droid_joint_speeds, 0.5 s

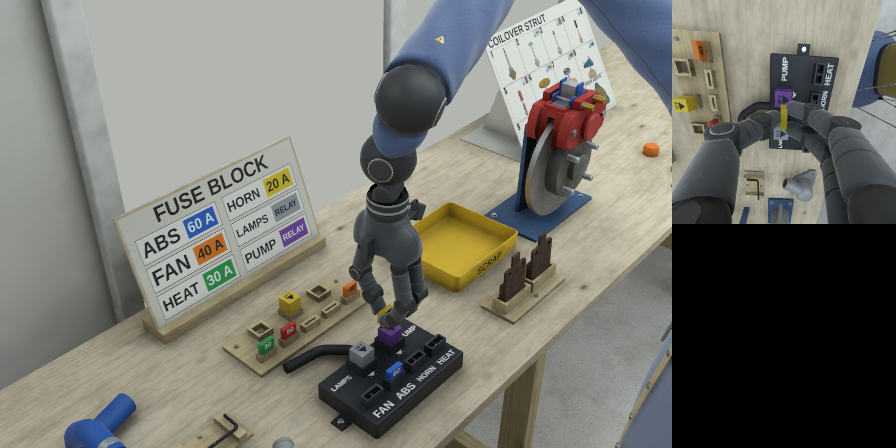R joints 125 27 -117 131 -63 17 23, 557 -71 906, 1 0 -100, -98 22 -1, 4, tips 0 -14 176, 15 12 178, -15 13 178. Torso joints 546. Camera 115 756 1688, 45 -70 -56, -85 -52 -3

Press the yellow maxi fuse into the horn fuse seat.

[-0.07, -0.05, 0.02, 0.20, 0.05, -0.15, 0.24, 1.00, 0.000, 0.000, 0.000, 0.000, 0.000, 0.000, 0.000, 0.000, 0.000, -0.001]
